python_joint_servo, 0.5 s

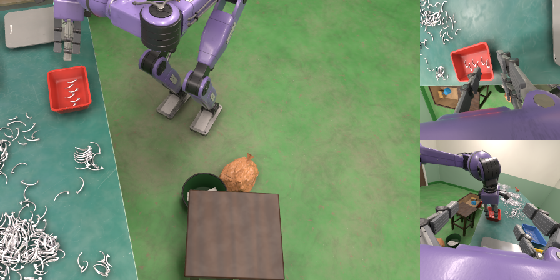R joints 8 31 78 141 -47 77 -36, 336 -295 996, 64 77 -7, 77 -64 2, 128. L joints 129 33 -76 112 71 -99 -121, 535 -132 846, 43 5 -90, -65 -67 -35, 44. Torso joints 243. Camera 1123 620 1771, -49 -21 -85, -48 87 6
right.servo_j([0.144, 0.538, 1.354, 2.454, -0.824, 1.336, -0.632])
right.gripper.move(0.128)
left.servo_j([2.259, 0.576, -1.327, 1.955, 1.233, -1.736, -2.119])
left.gripper.move(0.044)
torso.move(0.243)

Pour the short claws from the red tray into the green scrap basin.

left.servo_j([2.198, 0.565, -1.378, 1.893, 1.154, -1.665, -2.171])
